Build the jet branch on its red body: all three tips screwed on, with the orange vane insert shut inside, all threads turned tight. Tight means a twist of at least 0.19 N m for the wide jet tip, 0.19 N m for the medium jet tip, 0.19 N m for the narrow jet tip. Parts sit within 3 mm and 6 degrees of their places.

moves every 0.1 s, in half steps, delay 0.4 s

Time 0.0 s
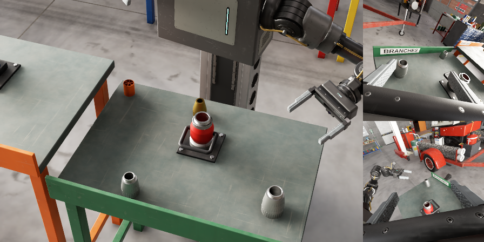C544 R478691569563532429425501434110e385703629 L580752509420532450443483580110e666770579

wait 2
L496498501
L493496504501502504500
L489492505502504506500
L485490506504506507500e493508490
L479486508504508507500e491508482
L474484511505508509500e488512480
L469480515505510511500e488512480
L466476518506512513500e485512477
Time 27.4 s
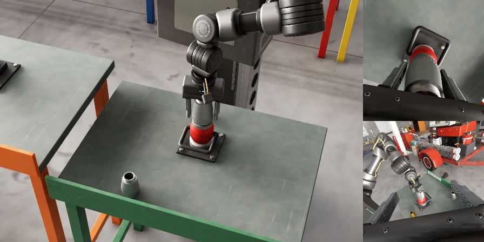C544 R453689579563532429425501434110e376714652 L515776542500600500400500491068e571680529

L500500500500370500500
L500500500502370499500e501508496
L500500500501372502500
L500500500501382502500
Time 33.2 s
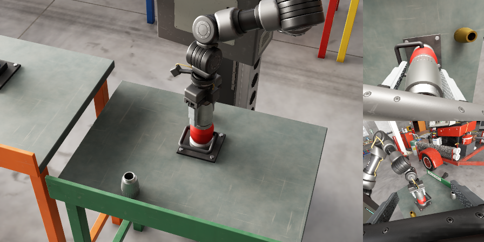C544 R453689579563532429425501434110e376714653 L515776542500600500545500589069e570678531

L500500500500370500500e501508496
L500500500500370500500
L502500499500368500500e501504498
L501500502501368502500
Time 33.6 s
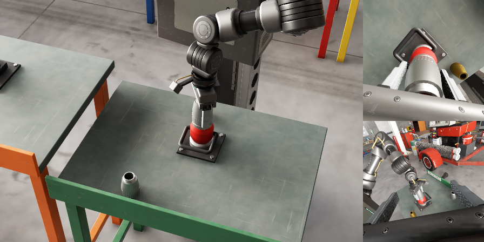C544 R453689579563532429425501434110e376714653 L515776542500600500458500591069e570679530

L500500500501370502500
L500500500500368500500e501506496
L500500500502368499500
L500500500502370499500e499504498
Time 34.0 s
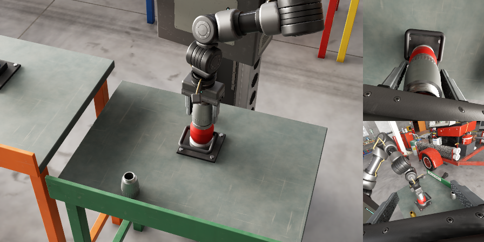C544 R453689579563532429425501434110e376714652 L515776542500600500403500524069e571680529

L500500500500368500500
L500500500500370500500
L501500502500370500500e501506496
L500500500500370500500
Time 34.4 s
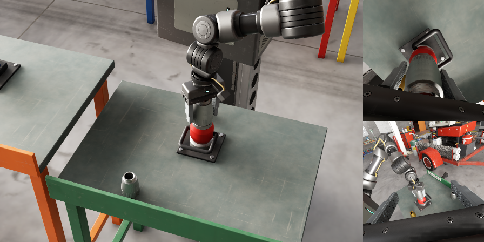C544 R453689579563532429425501434110e376714652 L515776542500600500421500439069e571682528

L500500500500382500500
L500500500501402502460e503504495
L502500499501442502460
L502500499500474500460
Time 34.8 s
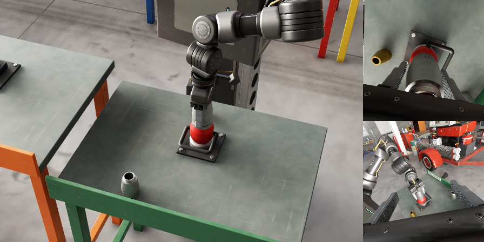C544 R453689579563532429425501434110e376714652 L515776542500600500498500400069e571683527

L501500502500496500490
L501500502500508500490
L501500502500550500490
L501500502500596500500
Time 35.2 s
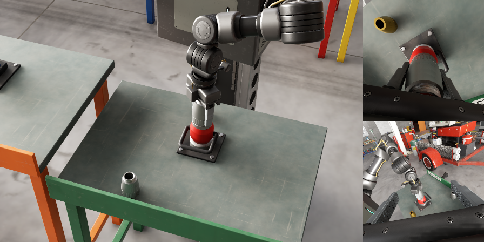C544 R453689579563532429425501434110e376714653 L515776542500600499552500415058e571683526

L501500502499626498500e498492507
L501500502499632498500
L501500502499630498500e496488507
L500500500499630498500
